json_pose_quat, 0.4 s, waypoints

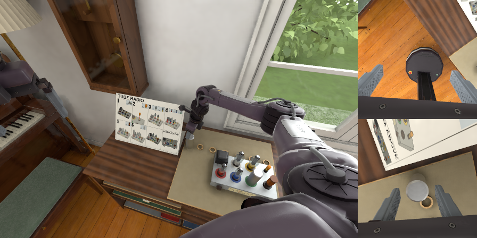R 563 -351 138, 14 9 -99, 54 -84 0, 56. L 494 137 550, 0 0 -100, 0 -100 0, 110. Base. Head -29 46. Camera 128 -41 799, 61 -33 -72, -48 -88 0
{"right": {"position": [0.563, -0.351, 0.138], "rotation": [0.024, -0.956, -0.282, -0.083], "gripper": 0.056}, "left": {"position": [0.494, 0.137, 0.550], "rotation": [0.001, -1.000, 0.000, 0.001], "gripper": 0.110}, "base": [0.000, 0.000, 0.000], "head": [-0.500, 0.799]}

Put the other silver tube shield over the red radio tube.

{"right": {"position": [0.562, -0.350, 0.079]}, "head": [-0.499, 0.799]}
